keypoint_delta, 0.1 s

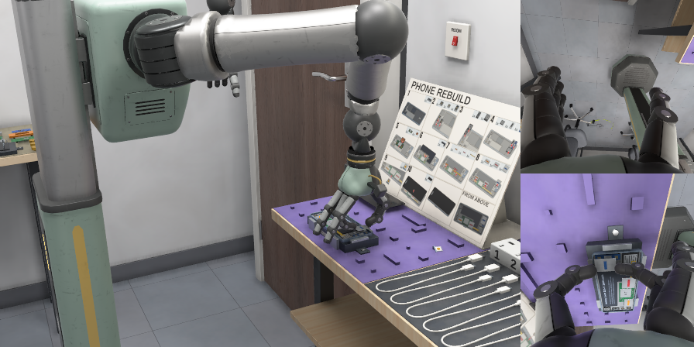R 191 595 1277, -1 100 -1, -92 -1 -40, 24, tips 0 -24 129, 23 92 137, 0 18 130, -23 93 137. L -112 377 1775, 0 100 0, 40 0 -92, 126, tips 0 76 145, 23 -74 147, 0 -74 147, -23 -74 147. Base. Camera 632, -2 34 94, 100 4 0

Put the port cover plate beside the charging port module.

R500502501485499494512499506t500502499i500500500m500497499r500500500 L500501500 B500500500
